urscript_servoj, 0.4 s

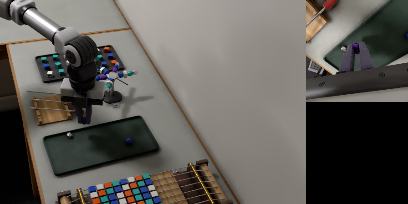R joints -50 91 96 121 92 84 -126, 653 -73 63, 1 0 -100, 82 -57 1, 12. Torso joints 637. Base. Camera 279 -969 930, 43 64 -64, 86 -50 7
servoj([-0.8741, 1.5902, 1.6673, 2.1048, 1.6142, 1.4719, -2.1967])
rq_move(227)
set_torso([0.637])
set_base([0.000, 0.000, 0.0000])

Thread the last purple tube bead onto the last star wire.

servoj([-0.8144, 1.6475, 1.5842, 1.8344, 1.5020, 1.5293, -2.4627])
rq_move(255)
set_base([0.000, 0.000, -0.0003])
